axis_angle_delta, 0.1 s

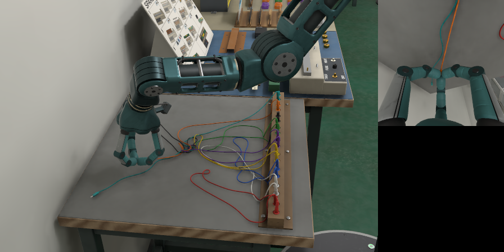R 584 169 37, 12 21 -97, -51 85 12, 3, tips 0 -10 136, 9 5 137, -8 4 136. Base. Camera 292 978 677, 16 -83 -54, -99 -16 -6

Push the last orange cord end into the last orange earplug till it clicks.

position: 0.1 -0.1 1.7; rotation: 0.00 -0.32 -0.95 0.8; gripper: 0.0; thumb: 0.0 0.5 -0.3; index: -0.7 -0.4 -0.5; middle: 0.6 -0.3 -0.5
base: 0.0 0.0 0.0
